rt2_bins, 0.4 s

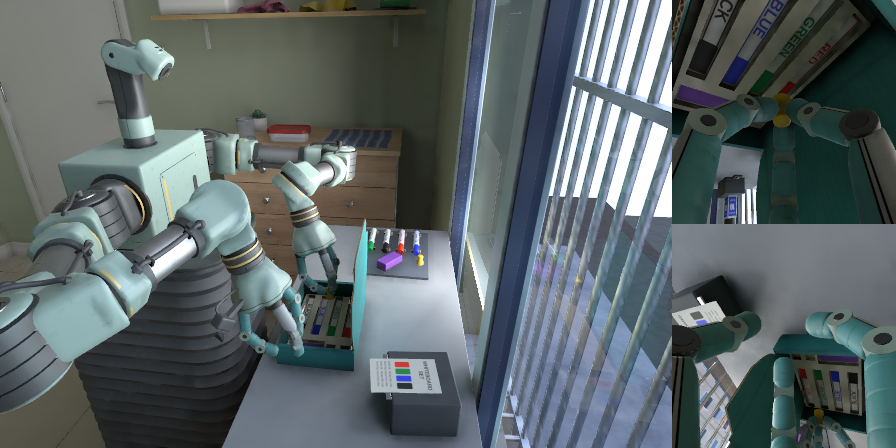R 408 -303 159, 34 0 -94, -66 71 -24, 39, tips 0 -28 146, 24 14 146, -24 14 146. L 429 -54 96, 31 -18 -93, 42 91 -4, 9, tips 0 10 146, 11 -7 146, -11 -6 146. Base. Camera 573 -820 626, -14 89 -44, 99 15 -2

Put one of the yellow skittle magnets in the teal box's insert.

0 128 128 128 128 128 128 184 128 128 128 128 128 128 128 128 128 139 88 116 124 121 128 255 128 128 128 128 129 127 128 128 128 128 128 128
